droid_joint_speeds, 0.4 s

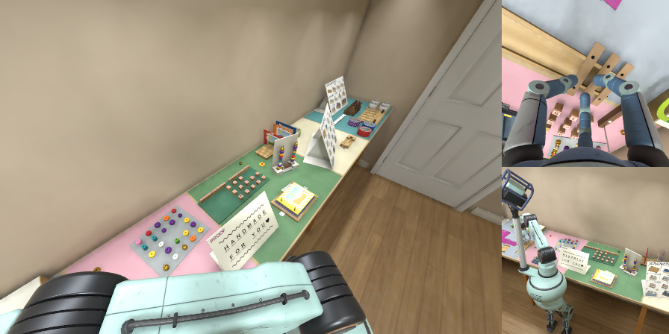R joints -56 59 60 -6 57 59, 353 551 65, 1 1 -100, 100 1 1, 28, tips 0 -22 147, 19 11 147, -20 11 147. Torso joints 302. Base. Camera 28 149 741, 51 -54 -67, -73 -69 0

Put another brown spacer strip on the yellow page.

[0.01, 0.05, 0.01, 0.00, -0.06, 0.00, 0.80, 0.000, 0.000, 0.000, 0.000, 0.000, 0.000, 0.000, 0.000, 0.000, 0.000, 0.000, 0.000, 0.000]
